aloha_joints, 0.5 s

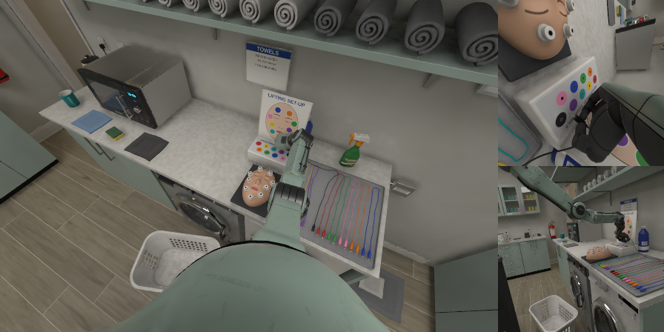R joints 13 44 41 28 -50 -112, 862 -121 109, 54 -40 -74, 34 91 -25, 0, tips 22 42 128, 25 68 130, 8 52 78, -13 49 71. Torso joints 839. Base. Camera 104 8 911, 60 7 -80, 11 -99 0
[0.222, 0.770, 0.710, 0.484, -0.879, -1.955, 0.00, 0.022, 0.042, 0.128, 0.025, 0.068, 0.130, 0.008, 0.052, 0.078, -0.013, 0.049, 0.071, 0.839, 0.000, 0.000, 0.000]

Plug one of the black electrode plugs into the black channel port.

[0.222, 0.760, 0.740, 0.476, -0.896, -1.943, 0.00, 0.023, 0.046, 0.126, 0.026, 0.064, 0.128, 0.008, 0.053, 0.076, -0.013, 0.052, 0.067, 0.839, 0.000, 0.000, 0.000]
